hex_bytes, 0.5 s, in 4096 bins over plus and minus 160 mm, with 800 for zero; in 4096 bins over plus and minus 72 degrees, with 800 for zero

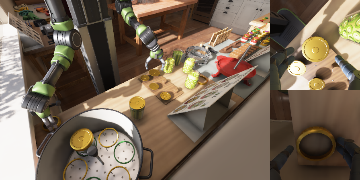R -482 622 340, -10 99 -9, 68 0 -73, 102, tips 0 -60 145, 12 59 147, -12 59 147. L 138 563 750, 0 100 0, 97 0 -25, 95, tips 0 57 146, 12 -56 146, -12 -55 147. Base. Camera 641, -1 73 68, 100 2 0

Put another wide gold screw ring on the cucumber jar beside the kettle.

7F98047FB8008008006FC8008B47FF80077780080077D7FF80C8279C780B7F87FF3E9800800800800800800800800800800800800
